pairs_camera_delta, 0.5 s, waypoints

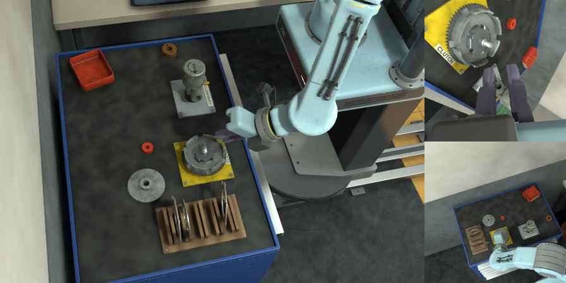R 31 -9 982, -78 23 58, -63 -26 -73, 13. Camera 935, 7 -52 -85

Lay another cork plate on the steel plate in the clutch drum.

position x=-62 y=+59 z=-65 rotation rx=+2.1 ry=+26.0 rz=-19.4
